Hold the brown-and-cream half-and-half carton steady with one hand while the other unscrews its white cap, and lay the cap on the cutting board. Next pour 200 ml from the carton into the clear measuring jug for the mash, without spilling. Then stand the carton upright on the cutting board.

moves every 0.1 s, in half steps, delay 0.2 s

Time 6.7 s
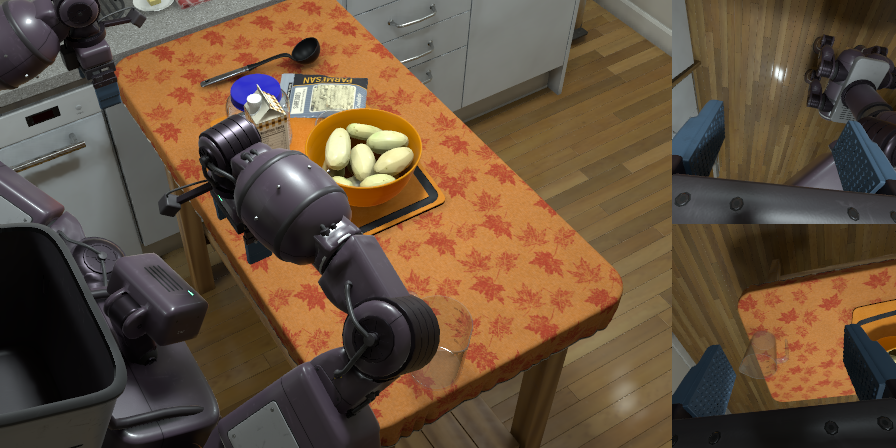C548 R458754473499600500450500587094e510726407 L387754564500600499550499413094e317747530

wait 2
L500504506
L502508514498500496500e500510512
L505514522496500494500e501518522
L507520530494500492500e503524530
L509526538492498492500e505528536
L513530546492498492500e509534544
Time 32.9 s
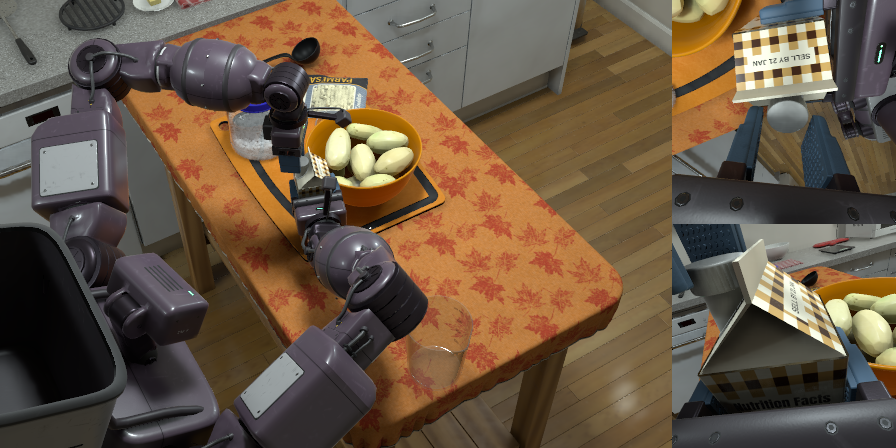C548 R479816562481500598598500519069e510766449 L471797558500600500475500403036e385753574

hold
hold
L500500500500500500483
hold
hold
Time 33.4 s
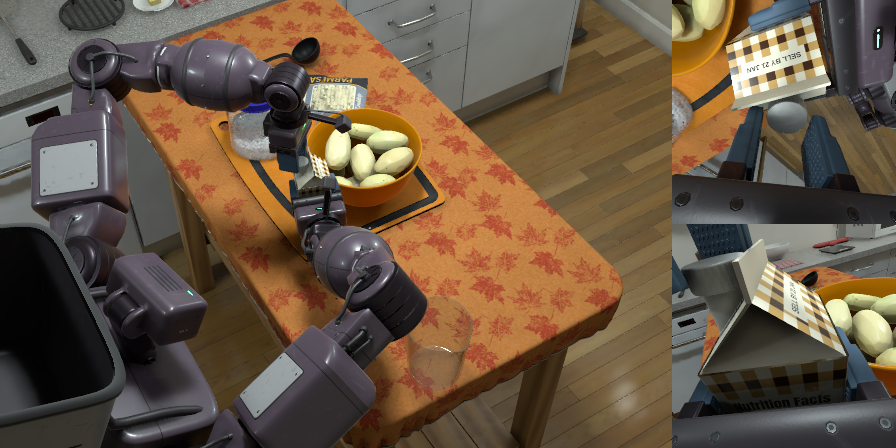C548 R479816562481500598598500519069e510766449 L471798558500600500470500404036e385753574

hold
hold
hold
L500500498500494500500
L500500494500466500500
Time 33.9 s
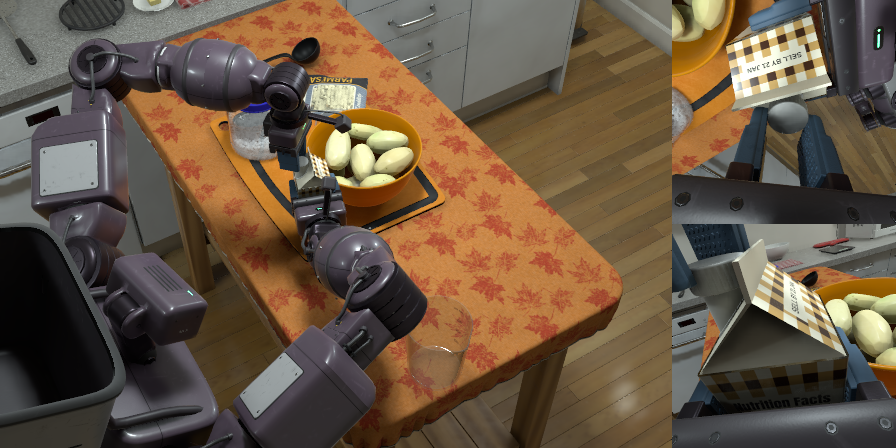C548 R479816562481500598598499519069e510766449 L471798558500600500470500404029e385753574

L500498490500432500500
L500498488500406500500
L502496488500396498500e502488494
L504494490500398498500e504484492
L506492490500408500500e504486494
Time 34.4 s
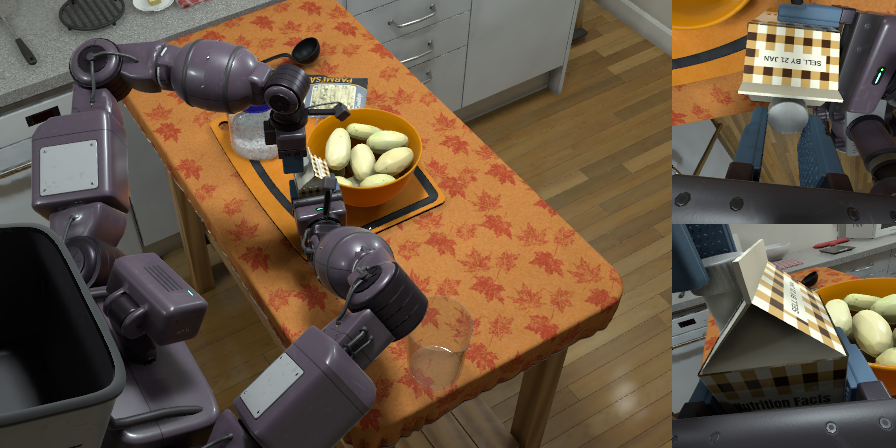C548 R479816562481500598598500519069e510766449 L471798556500600500529500404029e386752574

L504492494500440500500e504492496
hold
hold
hold
hold
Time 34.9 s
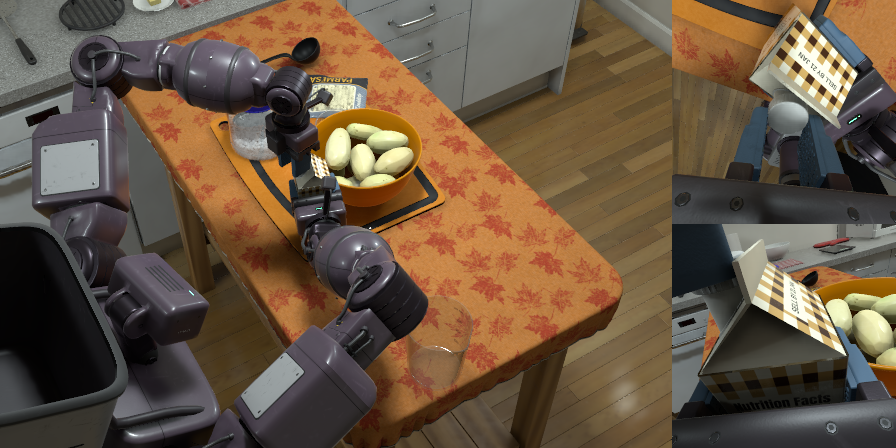C548 R479815562481500598598500519069e511766449 L471797554499600499567500426029e387750573

L500500500500500500500
hold
hold
L500498500
L500500500
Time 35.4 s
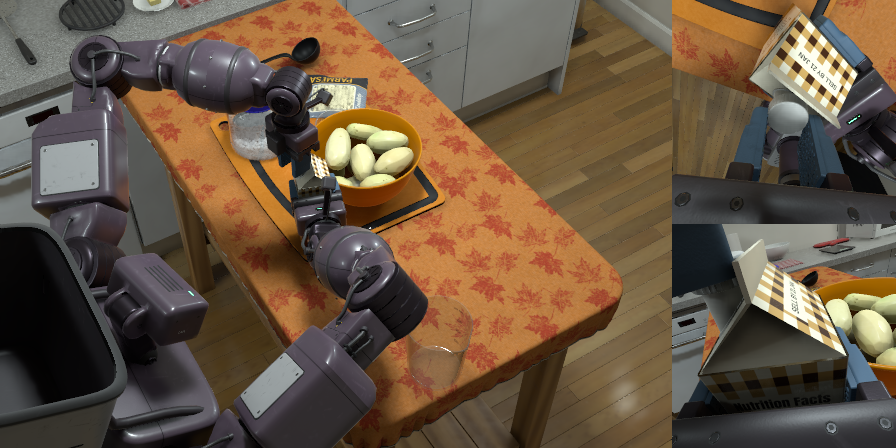C548 R479816562481500598598500519069e511766449 L472798554499600499567500426029e387750573

hold
hold
hold
L500500500500500500510
L500500500500500500507
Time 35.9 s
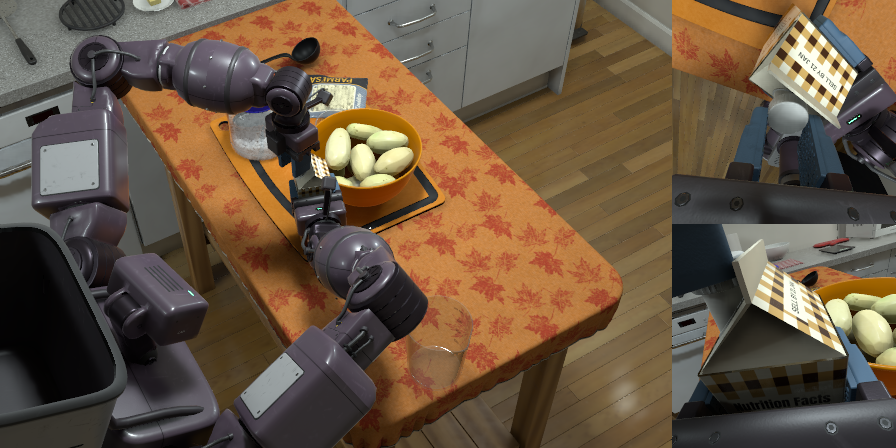C548 R479816562481500598598500519069e511766449 L472798554499600499567500426029e387750573

hold
hold
L500500500500506500500
L498500504502534500500
L496500508500568500500
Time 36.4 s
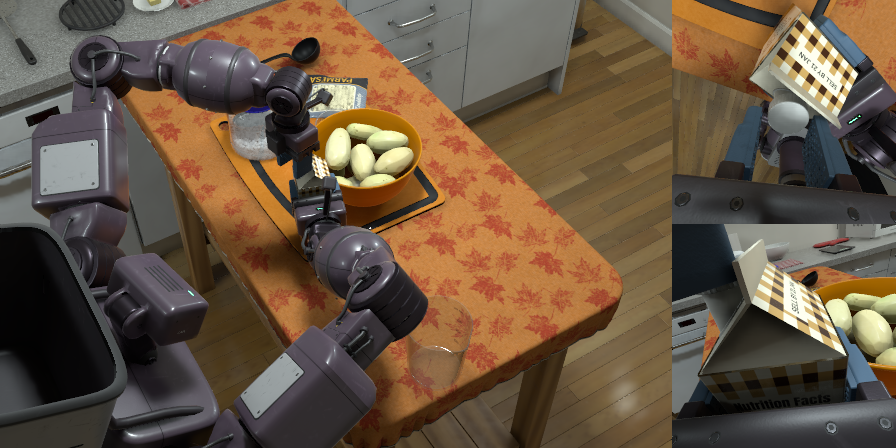C548 R479816562481500598598500519069e511766449 L471798554499600499566500425036e387750573

L494500512500594500500
L496498512500604500500e490504502
L498500512500602500500
L500498510500590500500
L500502508500558502500
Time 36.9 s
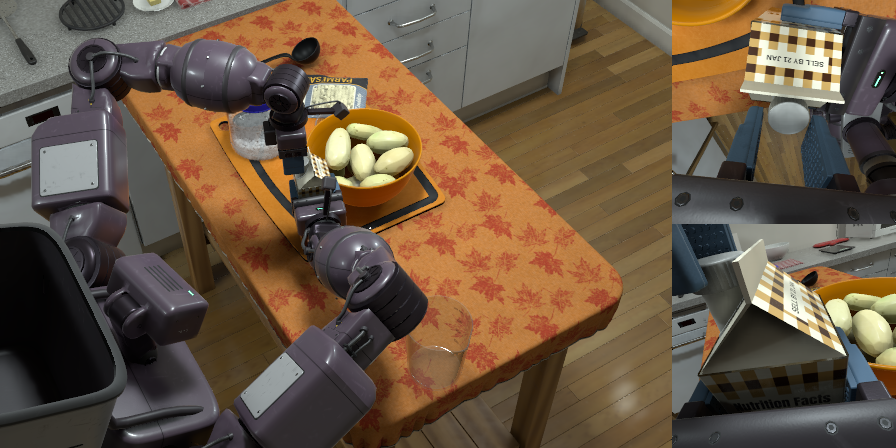C548 R479815562481500598598500519069e511766449 L471797557500600500496500400036e385752574

L500500504500526500500
L502498500500506500500
hold
hold
L500502500500498500483
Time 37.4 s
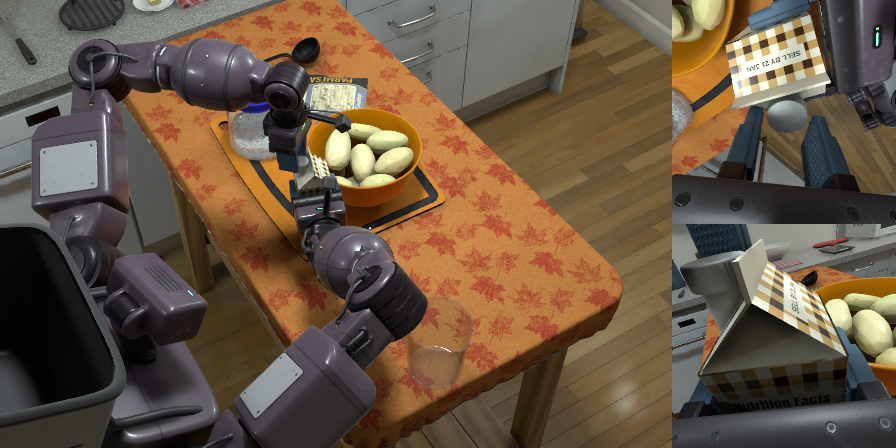C548 R479816562481500598598500519069e510766449 L471797558500600500470500405036e385753575

hold
L500500500
hold
hold
hold
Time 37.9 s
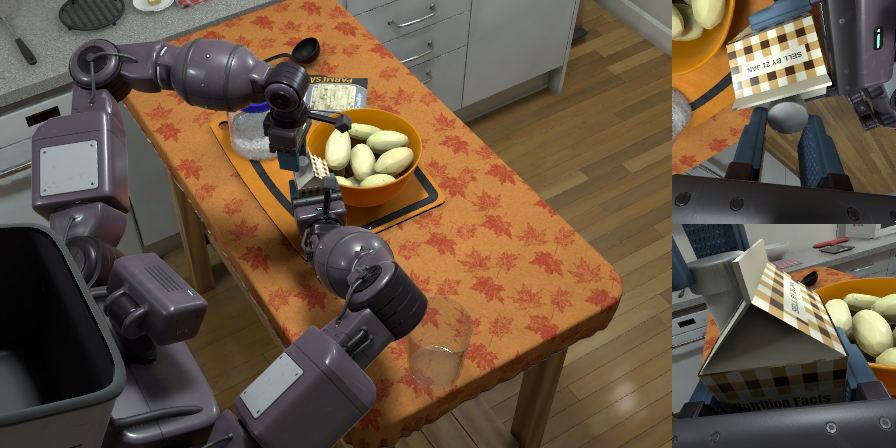C548 R479816562481500598598500519069e510766449 L471798558500600500471500404029e385753575

L500498498500486500500
L500498494500452500500
L500498490500420500500e502492496
L502496488502400500500e502486494
L504494488502396498500e504488494
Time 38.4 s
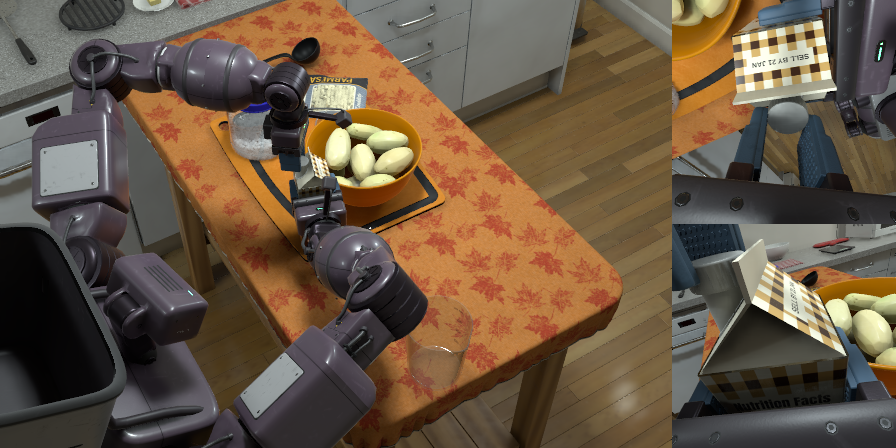C548 R479816562481500598598500519069e511766449 L471798557499600500500500400029e386753574

L504492490502402498500e504484492
L504492492500420498500e504488494
L504494494500456500500
L502502498500484500500
hold
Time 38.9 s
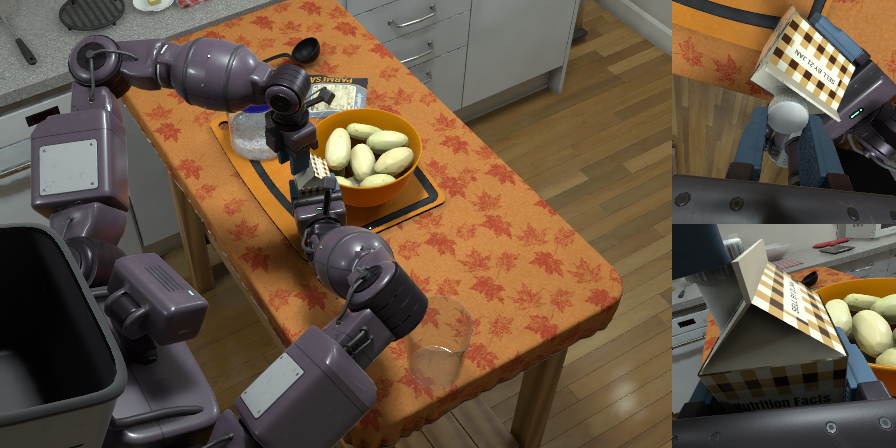C548 R479815562481500598598500519069e511766450 L471796554500600500566500425029e387750573

hold
L500486500
L500472500
L500448502
L496436506500504500500
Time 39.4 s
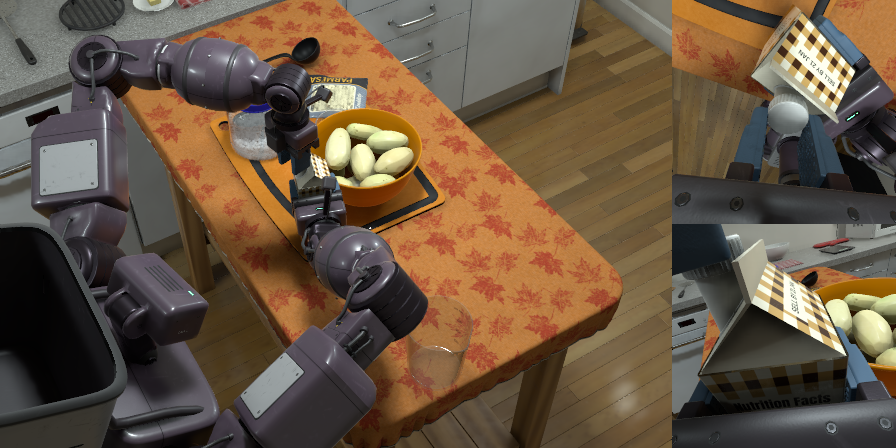C548 R479816562481500598598500519069e511766449 L472794554500600500567500426029e386749573

L483456533500512500500
R500498498 L466492561500522502500
R500492490 L457530581500526502500
R499482478 L455546583500530500500e446532510
R503462462 L455554581500530500500
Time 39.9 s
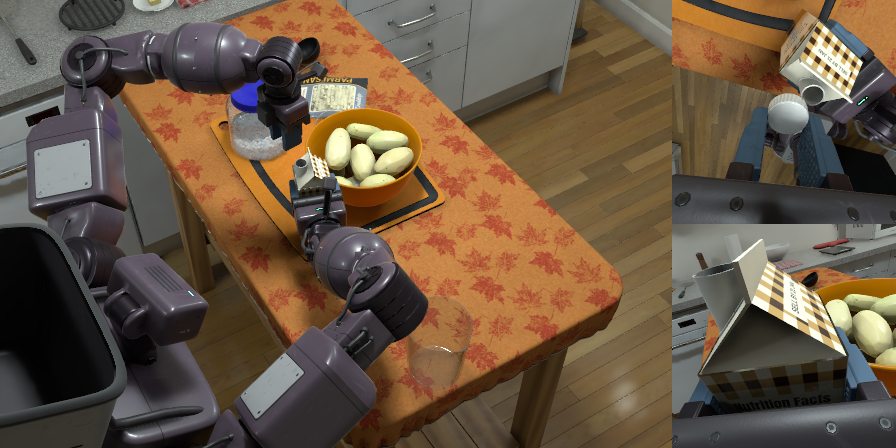C548 R479816562481500598598500519069e511765449 L466788565500600500557500418029e380752574

R504442452 L454554579500528500500
R514424448e514436442 L458564575500526500500
R528414447e516436431 L462576569500526500500
R540404447e518438421 L468586557502522502500
R542402447e517444417 L473592545502516502500
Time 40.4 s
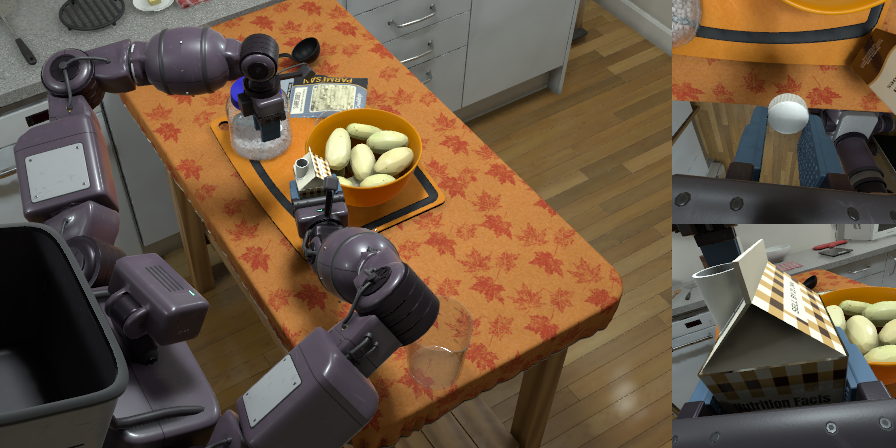C548 R482802550481501598598500519069e514752437 L456803585500600499535499406029e369760576

R544402449e517450413 L483600531502510500500
R546404449e517460411 L489606520500506500500
R554410442502502498500e515466407 L494608508500504500500
R562418436504506494500 L498606500
R570434430502508492500 L498602498
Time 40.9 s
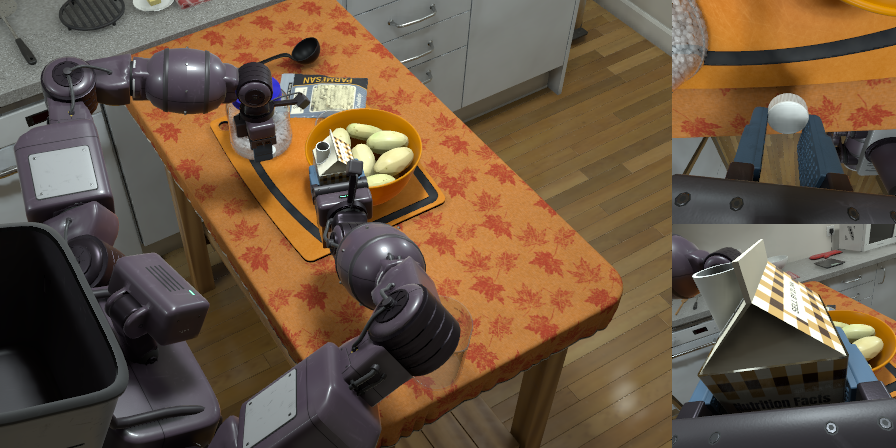C548 R494780536482501598598500518069e519740415 L452829593499600500526500404029e368765577

R578454428502510490500 L500596500
R586472425502512488500e515500403 L502574500
R588482423504514486500e509502412 L500550498
R588486423504514486500e507506412 L498532498
R588490423503516484500e505512416 L498524500
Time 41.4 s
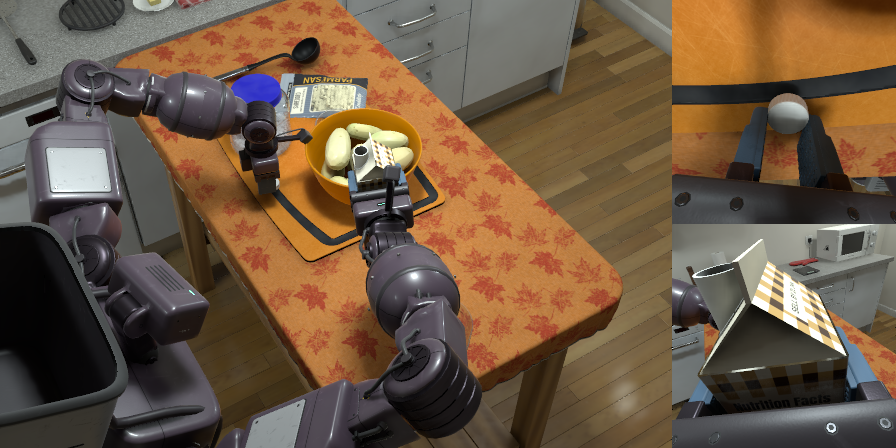C548 R513770517491502600599490509069e522738390 L451850592499600500526500403029e373768579

R590496423501516484500e507522416 L500514500
R590498423501516484500e505526418
R590494423502516486500e504530422
R588498423501516484500e502532426
R588510425501514480500e500532434
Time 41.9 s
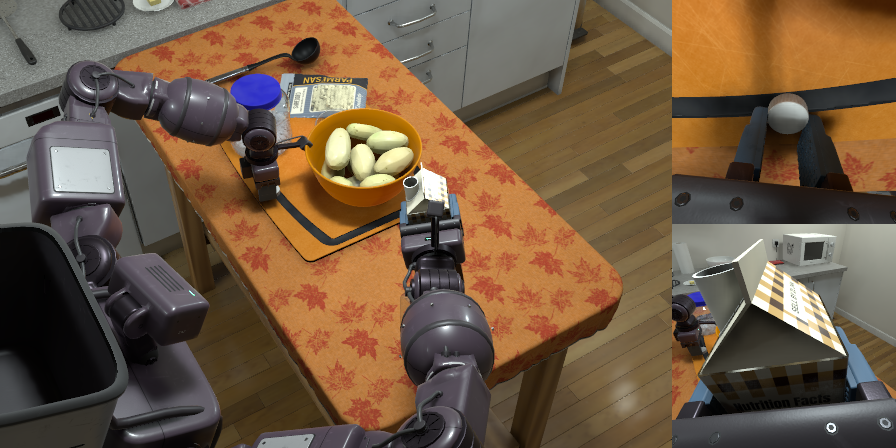C548 R535770497505502600597477495069e523743369 L451853592499600500526500403029e375769579

R584522429499514476500
R574548442497512470500
R563566456497508464500
R543580471497504464500
R527580483495502466500e514520514
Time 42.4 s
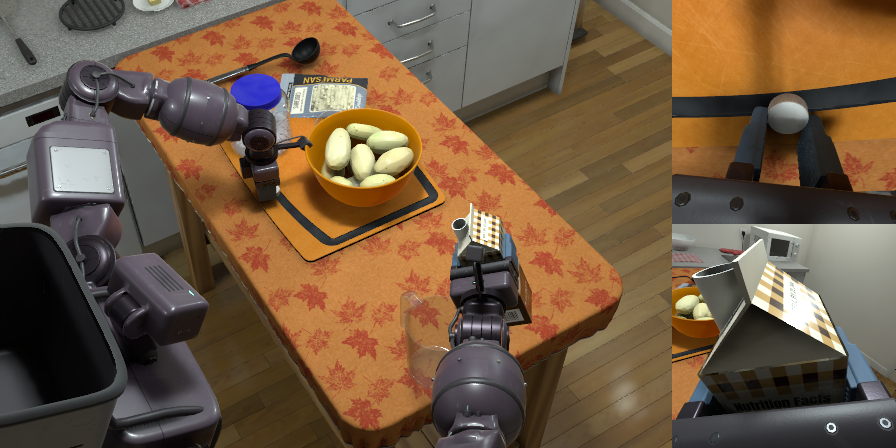C548 R555779481516500599588455486069e524752357 L451853592499600500526500403029e375769579

R514562494495502474500
R506538500497500482500 L498500500
R502516500500500490500
hold
hold
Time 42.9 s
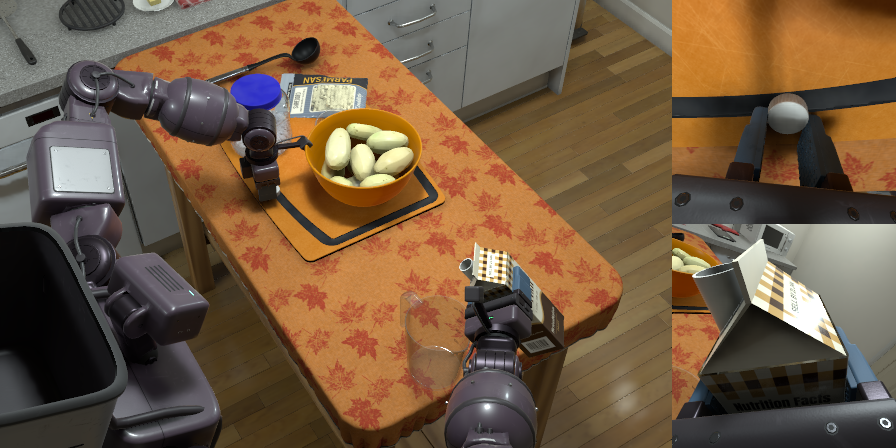C548 R560793479517500599578439486069e527756359 L451853592499600500526500403029e375769579

hold
hold
R498498500500500496500
L500500500500500500540
L500500500500500500540
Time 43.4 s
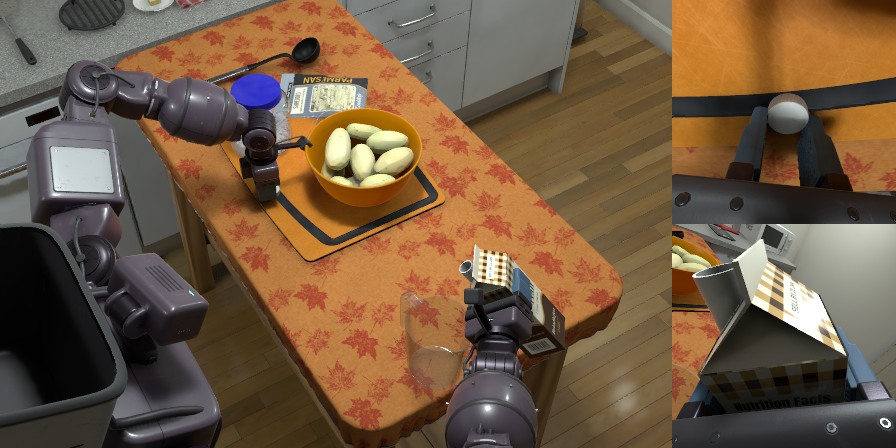C548 R560793479517500598578439486069e527756359 L451853592499600500526500403029e375769579

L500500500500500500540
L498500500500500500540
L498500500500500500540
L498500500500500500540
L500500498500500500536
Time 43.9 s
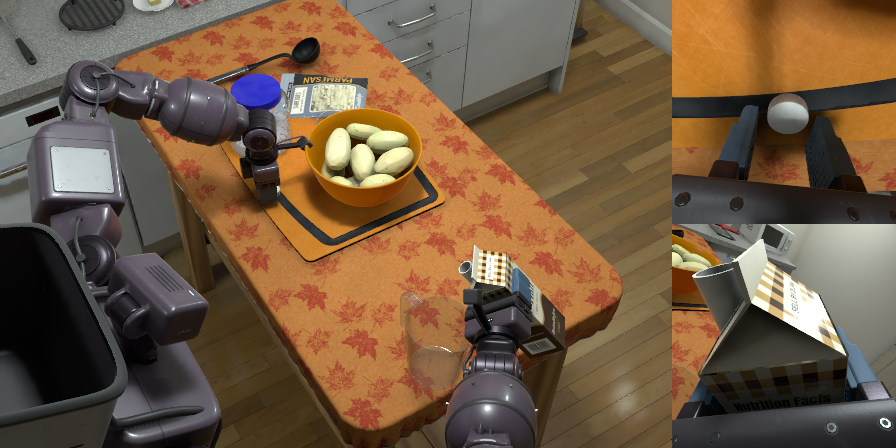C548 R560793479517500598578438486069e527756359 L451854592499600500526500403058e375769579

hold
hold
hold
L498496500
L498486500
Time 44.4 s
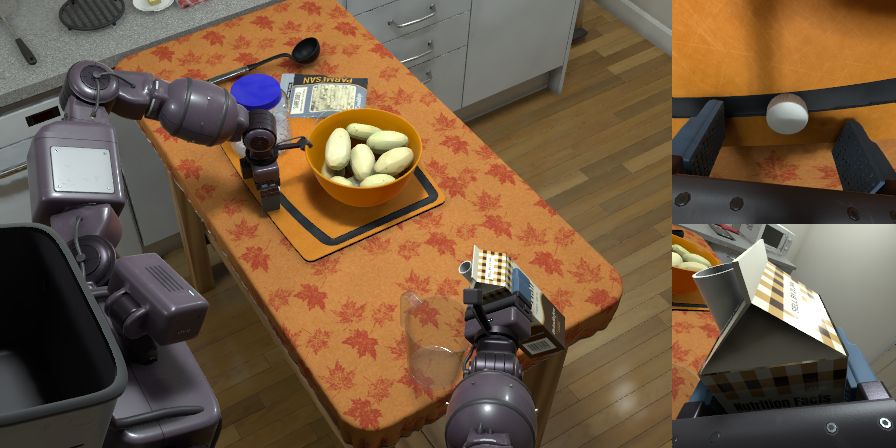C548 R560793479517500598578438486069e527756359 L451854592499600500526500403094e375769579

L500472500
L500448500
L500426500
L498412496
L498408488498502498500
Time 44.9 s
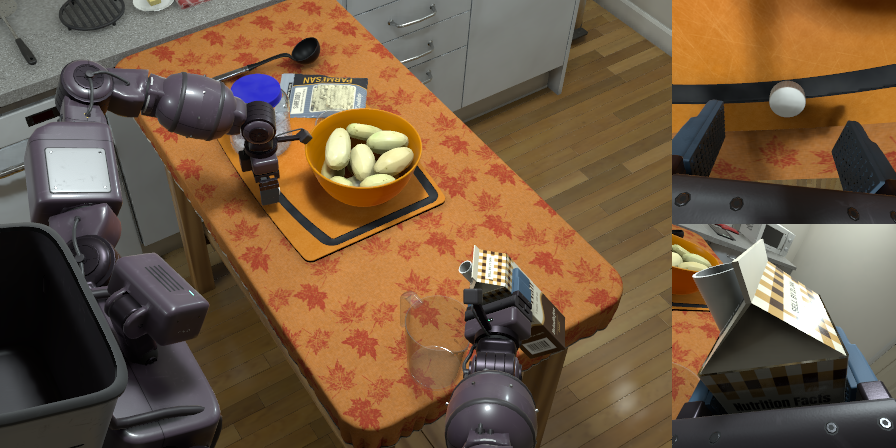C548 R560793479517500598578438486069e527756359 L451844592499600500526500403094e371767578

L497408474494506496500
L497410460490510496500
L494416440486514494500
L492426422484518495500
L489436408482522493500
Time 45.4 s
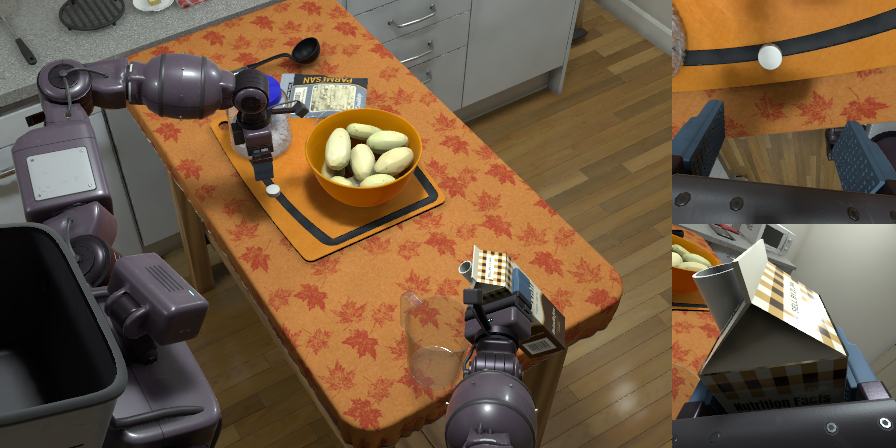C548 R560793479517500598578438486069e527756359 L451821584502600494520494402094e364765576

L489442400480524491500
L487446398478524491500
L487446398478524491500
L489444396478526491500
L489444396478526491500
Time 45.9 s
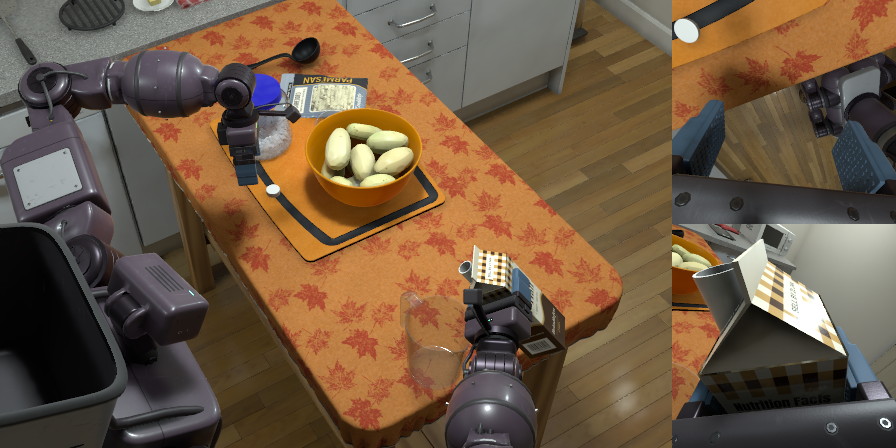C548 R560793479517500598578438486069e527756359 L448806560507597477499477403094e358765574

L489448404478524491500
L489454414480520493500
L492466436486514494500
L495478458490510496500
L497490482
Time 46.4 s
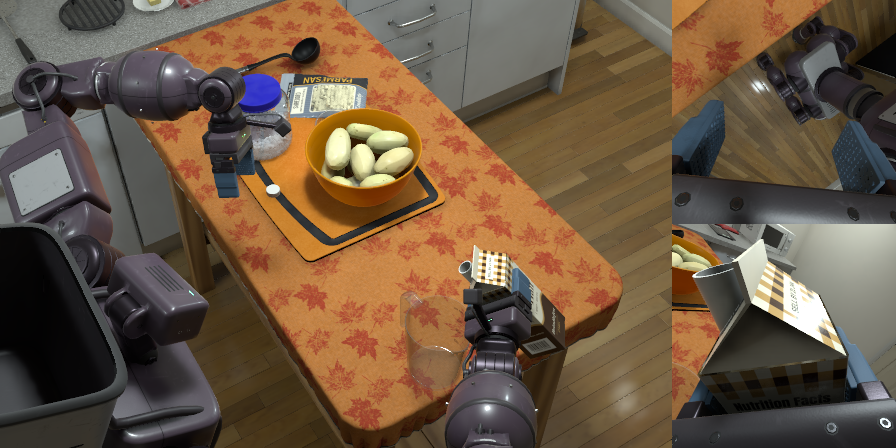C548 R560793479517500598578438486069e527756359 L445794538507591460479462410094e357764574

L498496494
hold
hold
hold
R506506498500500492500
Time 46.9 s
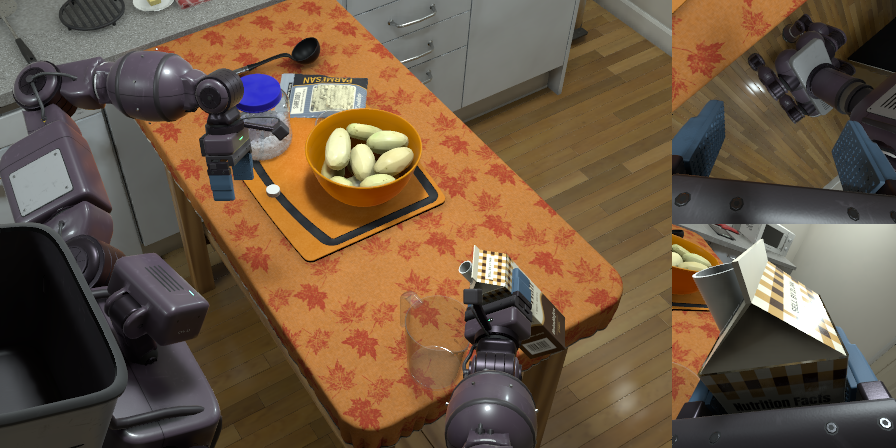C548 R560793479517500598578438486069e527756359 L445792536507590458477460411094e357764574

R514518498498500486500
R514534498497500480500
R510540498495500474500
R504544498495500472500
R504538500495500472500e512528506
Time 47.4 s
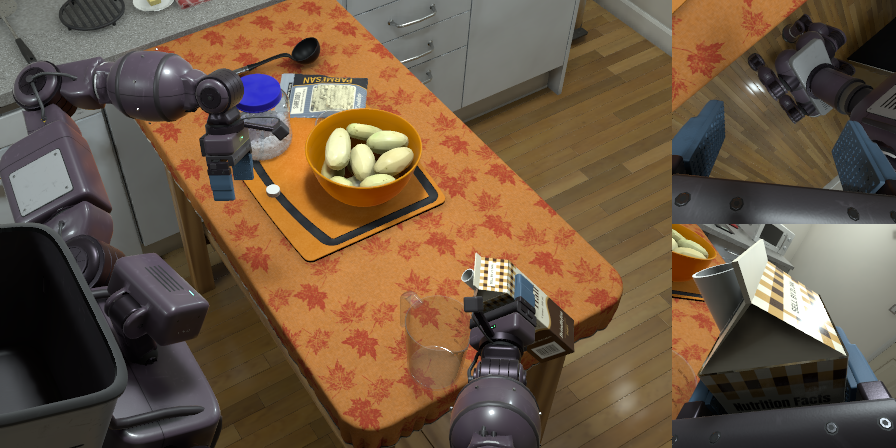C548 R562800478517500598570429488069e529759361 L445793536507590458477460411094e357764574

R502526500495500472500
R504510498495500472500
R502496498497500472500
R500492500497500476500
R500494500497500478500
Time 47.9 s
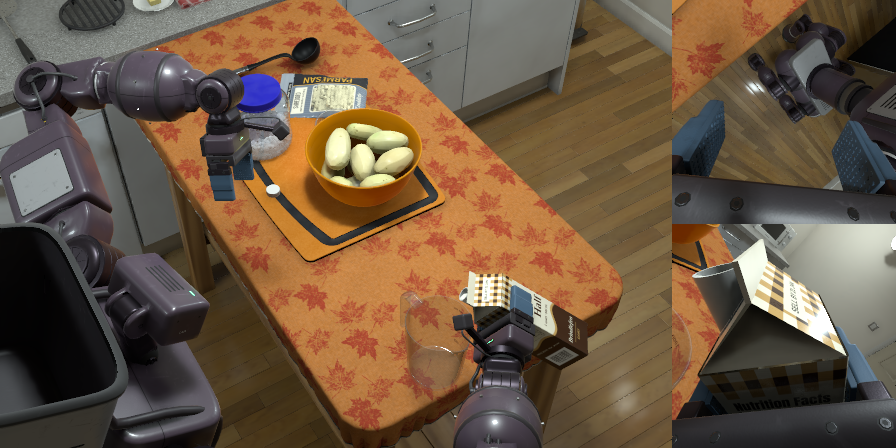C548 R563806478517500598552415491069e530763362 L445792536507590458477460411094e357764574

R500496500497500480500
R500496498497500482500
R500494498497500484500
R500494500498500486500
R498496500498500488500
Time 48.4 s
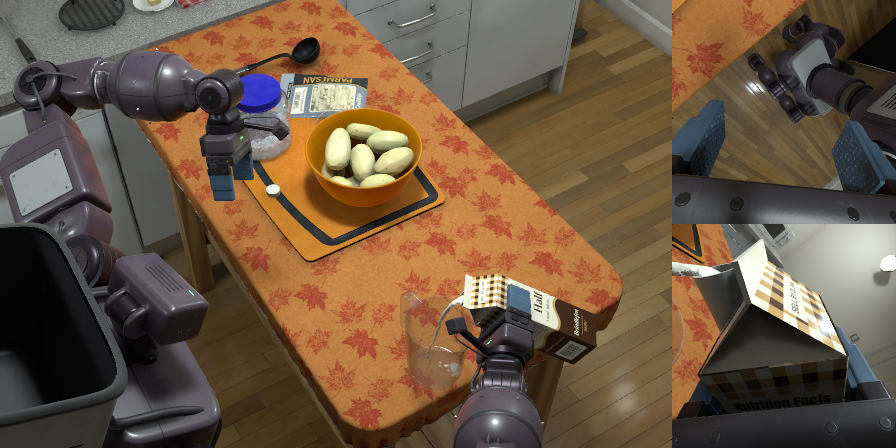C548 R563805478517500599539408493069e530762362 L445793536507590458477460411094e357764574

R498496500500500488500
R498496500500500490500
hold
hold
R500496500500500494500
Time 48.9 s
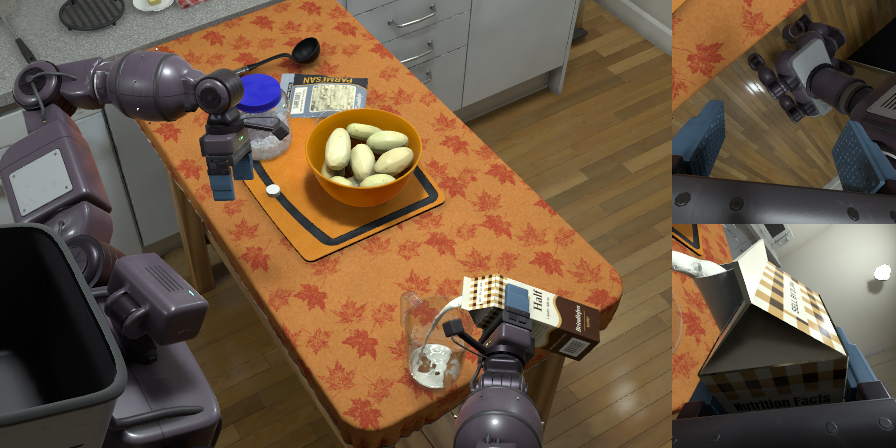C548 R563805478517500598533406494069e530762362 L445793536507590458477460411094e357764574

hold
R498496500500500496500
R498496500
hold
hold
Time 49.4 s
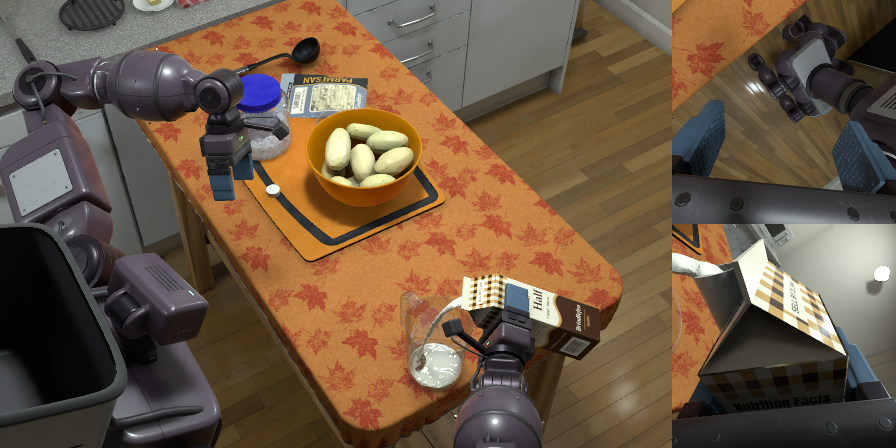C548 R563805478517500598533406494069e530762362 L445793536507590458477460411094e357764574

hold
hold
R498494498
hold
hold
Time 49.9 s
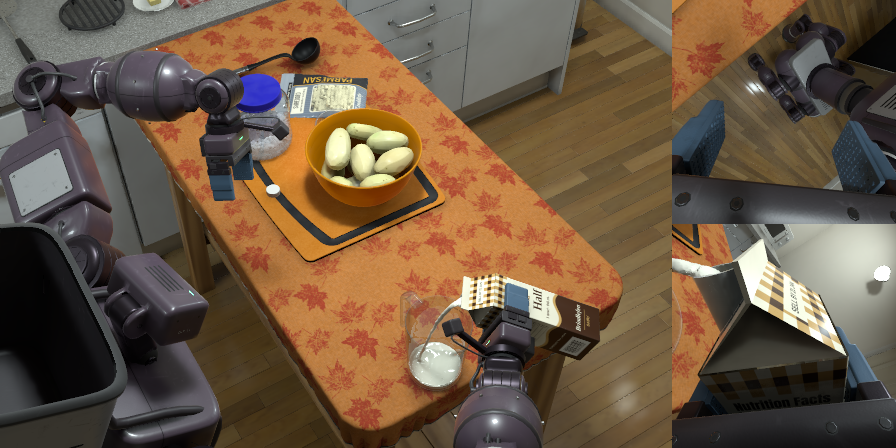C548 R563805478517500598533406494069e530762362 L445793536507590458477460411094e357764574

hold
hold
hold
hold
hold
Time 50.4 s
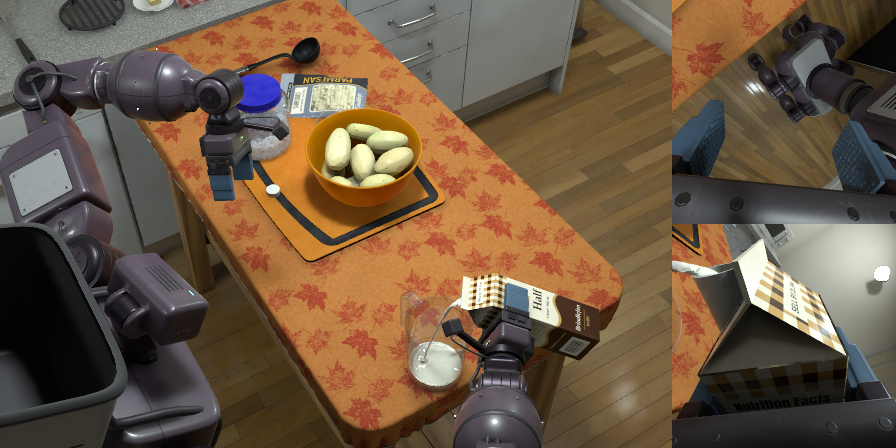C548 R563805478517500598533406494069e530762362 L445793536507590458477460411094e357764574

hold
hold
hold
hold
hold
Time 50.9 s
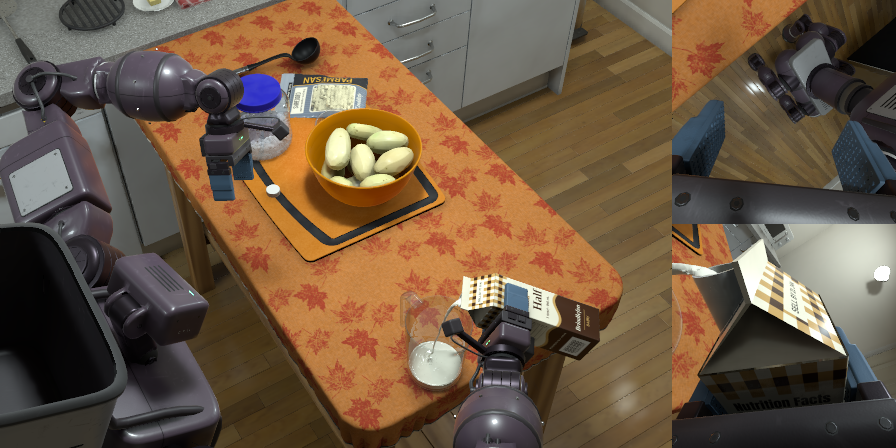C548 R563805478517500598533406494069e530762362 L445793536507590458477460411094e357764574

hold
R500496500500500494500
R500496500500500490500
R498496500498500488500
R498496500498500490500
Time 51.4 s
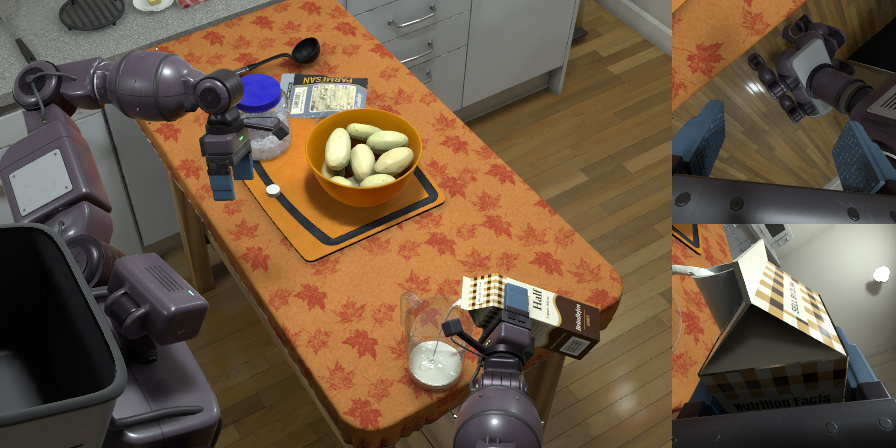C548 R563805478517500598531405494069e530762362 L445793536507590458477460411094e357764574

hold
hold
hold
hold
hold
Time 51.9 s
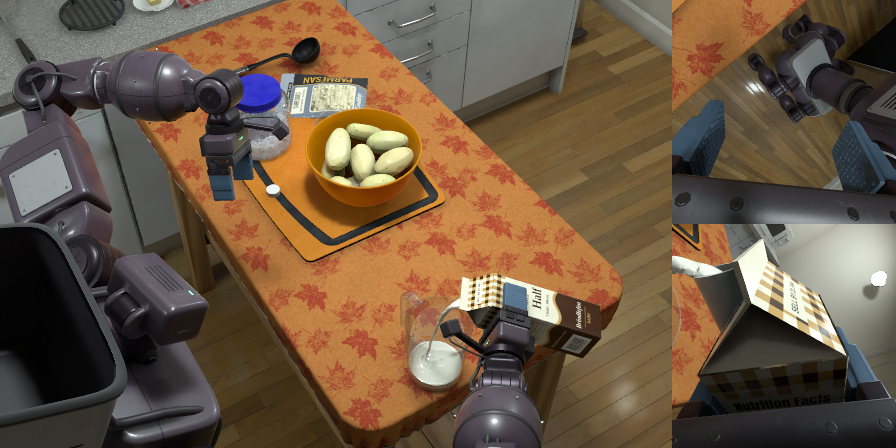C548 R563805478517500598528404495069e530762362 L445793536507590458477460411094e357764574

hold
hold
hold
hold
hold
